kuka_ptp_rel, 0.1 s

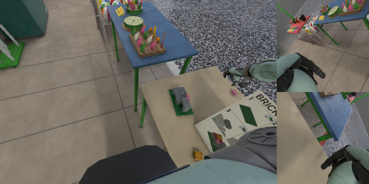R joints 31 109 -71 93 86 -11 13, 365 -639 112, -4 -26 -96, 100 -1 -4, 32, tips 12 8 105, 13 70 105, 5 36 62. L joints 147 131 -110 126 133 -97 39, 332 396 410, 0 0 -100, -96 29 0, 28, tips 13 -11 104, 13 -67 105, 5 -37 62. Torso joints 270. Base. Camera 113 -23 605, 53 -19 -83, -29 -96 3

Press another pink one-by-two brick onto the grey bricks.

R: PTP_REL {A1 -1.48, A2 -1.65, A3 -1.10, A4 -4.03, A5 0.09, A6 2.85, A7 -0.74}
R: GRIP(32.4)
L: GRIP(28.0)
